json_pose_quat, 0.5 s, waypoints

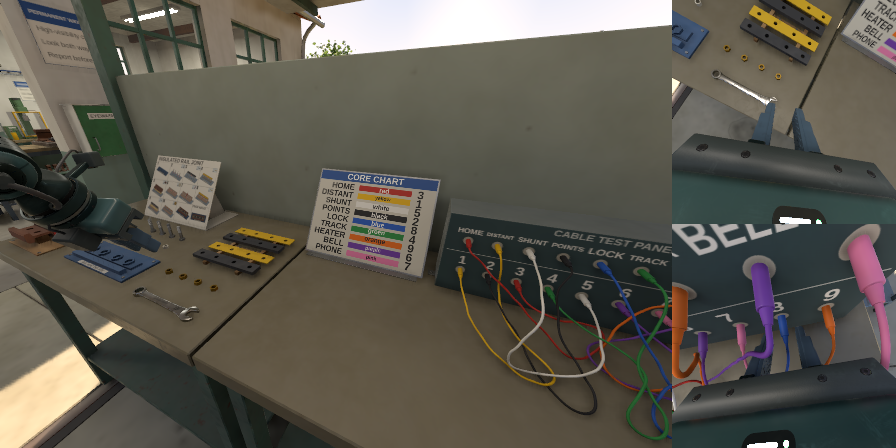R 516 -680 89, 62 -18 -76, -28 -96 1, 32. L 451 408 242, 59 -1 -81, -1 -100 1, 26. Base. Camera 121 11 464, 89 11 -43, 12 -99 0
{"right": {"position": [0.516, -0.680, 0.089], "rotation": [0.051, 0.929, -0.131, 0.342], "gripper": 0.032}, "left": {"position": [0.451, 0.408, 0.242], "rotation": [0.005, 0.951, -0.004, 0.308], "gripper": 0.026}, "base": [0.000, 0.000, 0.000]}

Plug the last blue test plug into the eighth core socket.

{"right": {"position": [0.418, -0.646, 0.138], "rotation": [0.051, 0.928, -0.131, 0.345], "gripper": 0.070}, "left": {"position": [0.451, 0.408, 0.243]}}
